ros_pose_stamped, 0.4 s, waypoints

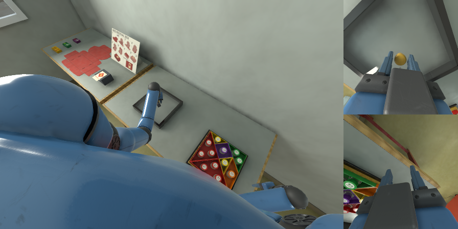R 240 -452 57, 0 0 -100, -83 -56 0, 50. L 554 366 73, 18 10 -98, 50 -87 0, 42. Base. Camera 90 27 850, 45 20 -87, 41 -91 0
right_pose: {position: {x: 0.2402, y: -0.4519, z: 0.0568}, orientation: {x: -0.883, y: 0.470, z: -0.001, w: 0.000}}
right_gripper: {position: 0.0503}
left_pose: {position: {x: 0.5538, y: 0.3656, z: 0.0726}, orientation: {x: -0.961, y: -0.257, z: -0.103, w: 0.025}}
left_gripper: {position: 0.0419}
base: {forward: 0.0000, left: 0.0000, turn_left: 0.000}

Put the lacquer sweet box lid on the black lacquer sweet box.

right_pose: {position: {x: 0.2403, y: -0.4518, z: 0.0568}, orientation: {x: -0.883, y: 0.470, z: -0.001, w: 0.000}}
left_pose: {position: {x: 0.5537, y: 0.3650, z: 0.0782}, orientation: {x: -0.961, y: -0.257, z: -0.103, w: 0.025}}
left_gripper: {position: 0.0003}
base: {forward: 0.0000, left: -0.0001, turn_left: 0.000}
